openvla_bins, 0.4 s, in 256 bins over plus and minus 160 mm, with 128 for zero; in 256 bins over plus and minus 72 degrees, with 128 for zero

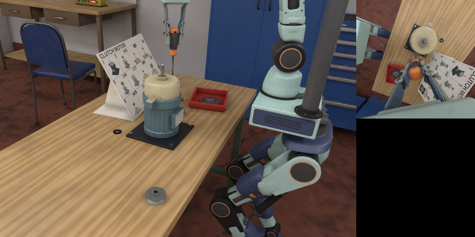R -16 -291 1105, -4 89 45, -96 9 -26, 30. Base. Camera 606, 4 -88 -46

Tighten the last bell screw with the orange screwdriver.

128 136 132 129 109 118 42 128 128 128
